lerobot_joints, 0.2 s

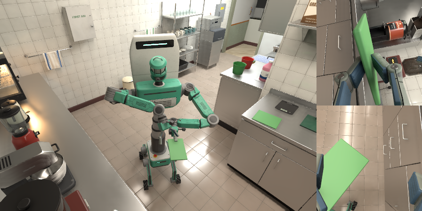R joints 127 19 66 96 92 54 59, 600 -42 263, 57 21 -79, 35 -94 0, 116. L joints 65 25 80 128 149 -96 2, 478 44 109, 99 -17 0, 0 1 100, 9. Torso joints 335. Base. Camera 1405 -281 1146, -80 16 -58, 20 98 0
{"right_j1.pos": 127.3, "right_j2.pos": 18.6, "right_j3.pos": 65.5, "right_j4.pos": 95.9, "right_j5.pos": 91.8, "right_j6.pos": 54.1, "right_j7.pos": 59.3, "right_grip.pos": 100, "left_j1.pos": 64.6, "left_j2.pos": 24.6, "left_j3.pos": 79.7, "left_j4.pos": 128.3, "left_j5.pos": 148.7, "left_j6.pos": -96.4, "left_j7.pos": 1.6, "left_grip.pos": 8, "t1.pos": 335.0, "forward.pos": 0.0, "left.pos": 0.0, "turn_left.pos": 0.0}

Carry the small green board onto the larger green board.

{"right_j1.pos": 127.3, "right_j2.pos": 18.6, "right_j3.pos": 65.5, "right_j4.pos": 95.9, "right_j5.pos": 91.8, "right_j6.pos": 54.0, "right_j7.pos": 59.4, "right_grip.pos": 100, "left_j1.pos": 64.6, "left_j2.pos": 24.6, "left_j3.pos": 79.6, "left_j4.pos": 128.2, "left_j5.pos": 148.3, "left_j6.pos": -96.4, "left_j7.pos": 1.7, "left_grip.pos": 0, "t1.pos": 335.1, "forward.pos": 35.5, "left.pos": 8.6, "turn_left.pos": 6.1}
